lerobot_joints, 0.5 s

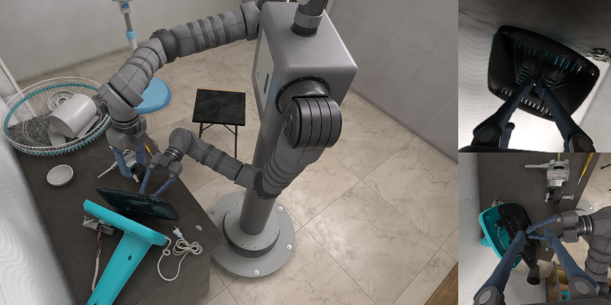R joints 77 -7 -74 80 114 -124 -21, 481 170 974, 7 8 -99, -55 -83 -10, 44. L joints -1 -7 -32 98 -52 -114 121, 467 223 855, 48 87 -12, -88 48 -7, 5. Camera 293 672 1675, -10 -61 -79, -99 8 7
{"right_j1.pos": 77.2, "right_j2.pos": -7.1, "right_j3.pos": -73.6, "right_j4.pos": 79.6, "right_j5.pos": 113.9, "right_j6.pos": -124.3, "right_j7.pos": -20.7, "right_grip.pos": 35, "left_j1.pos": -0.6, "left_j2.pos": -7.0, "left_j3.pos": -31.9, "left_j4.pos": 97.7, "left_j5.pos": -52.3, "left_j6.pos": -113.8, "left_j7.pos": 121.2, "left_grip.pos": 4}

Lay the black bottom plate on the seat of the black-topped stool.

{"right_j1.pos": 77.9, "right_j2.pos": -17.1, "right_j3.pos": -70.5, "right_j4.pos": 67.5, "right_j5.pos": 110.5, "right_j6.pos": -123.7, "right_j7.pos": -28.9, "right_grip.pos": 35, "left_j1.pos": -0.6, "left_j2.pos": -7.0, "left_j3.pos": -31.9, "left_j4.pos": 97.8, "left_j5.pos": -52.3, "left_j6.pos": -113.7, "left_j7.pos": 121.1, "left_grip.pos": 0}
